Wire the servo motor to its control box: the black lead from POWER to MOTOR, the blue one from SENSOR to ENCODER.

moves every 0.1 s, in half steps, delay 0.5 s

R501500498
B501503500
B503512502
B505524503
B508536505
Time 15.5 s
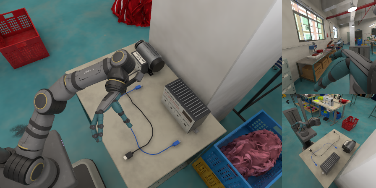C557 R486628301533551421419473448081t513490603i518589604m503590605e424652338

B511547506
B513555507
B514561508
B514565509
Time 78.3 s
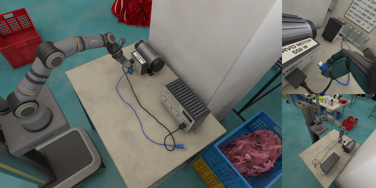C557 R492716428522597513559498419013t514525605i517550606m504551604e414645389

Rt501507498
Ri499494498
hold
Rt501508498
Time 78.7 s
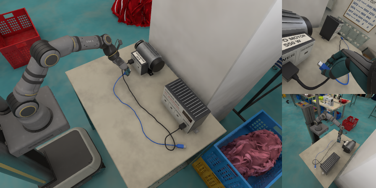C557 R488716426522597513559498419013t514525605i518550605m504551604e411641387

Rt501509498i500493498
Rt501510497m500498499
hold
hold
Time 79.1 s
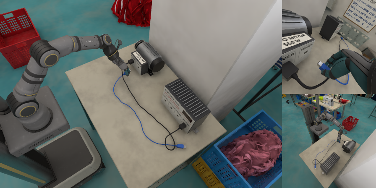C557 R488716426522597513559498419013t514525605i518550605m504551604e411641386

R512500504
R524500511
R538502519
R545502524
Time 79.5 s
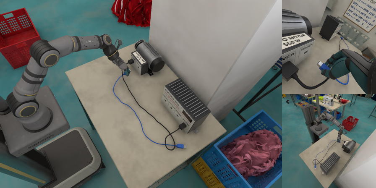C557 R488716426522597513559498419013t514525604i518551606m504551604e411641386

R544502525i499491497m500497499
R537500520t501512497
R528498516t501513496i499490496m500496498
R520498510t501512497i499491497m500497499
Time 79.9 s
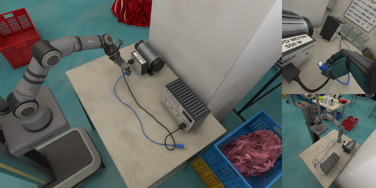C557 R491716427521597513559498419013t514525604i518551606m504551604e413644388

R514498508t501509497i500493497m500498499
R512500507i500493498
R511500506
Rt501511497i499492497m500497499
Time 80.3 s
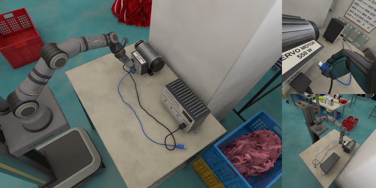C557 R497716431521597513559498419012t513525604i518550605m504551604e417650391

R506500502t501512497i499491497
hold
Rt502513497i500491497
R503498502t503514495i500489496m500496498
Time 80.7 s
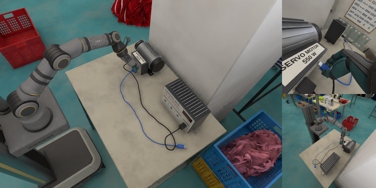C557 R499716433521597513559498419013t513525604i518551606m504551604e418653392

Rt503515495
hold
Rt503514496i499490496
hold
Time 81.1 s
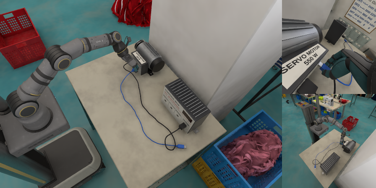C557 R500716433521597513559498419013t512525604i517550605m504551604e418653393

hold
R503500502500502500500t504523491i500484493m500494497
R504500505500506500500t505531485i500478490m500491496
R507500508500508500500t505532485m500490496
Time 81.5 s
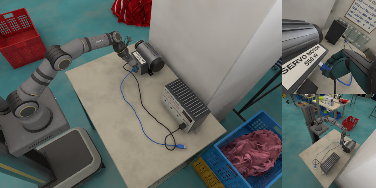C557 R500716433521597513559498419012t513526604i517550605m504551604e418653393

R509500512501508498500
R512502511501506498500t506531485i500477489
R513502512500506500500
R513502512500504500500
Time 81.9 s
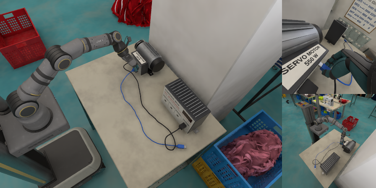C557 R500716433521597513558498419012t513526604i518550605m504551603e418654393

R516504515
R515504516t506532484m501491496
R516506519
R514506518
